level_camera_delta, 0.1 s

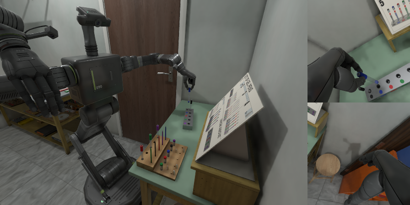R -278 152 341, 0 100 0, 80 0 -61, 96, tips 15 -12 123, 21 106 124, 4 106 125, -13 107 122, -28 104 102. L 246 337 957, 6 100 -2, -96 7 28, 1, tips 15 -35 124, 16 -58 125, 7 -45 62, -10 -43 56, -22 -42 51. Base. Camera 589, -1 42 91, 100 2 0

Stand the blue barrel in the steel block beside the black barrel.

R500500500 L522536526500500499499t502489496i501510497m500500500r500500500l500500500 B500500500
